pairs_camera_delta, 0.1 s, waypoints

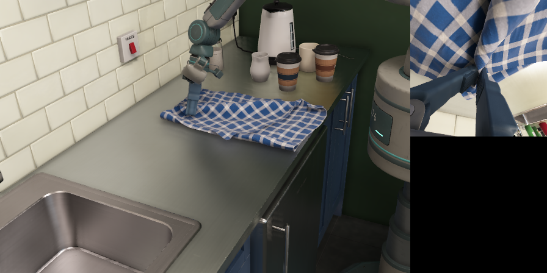R -46 -82 1462, -17 95 27, 9 29 -95, 2. Camera 1564, -5 -87 -48

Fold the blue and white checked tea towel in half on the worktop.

position x=-12 y=-4 z=-22 rotation rx=+0.1 ry=+0.0 rz=+0.0 grip=-2
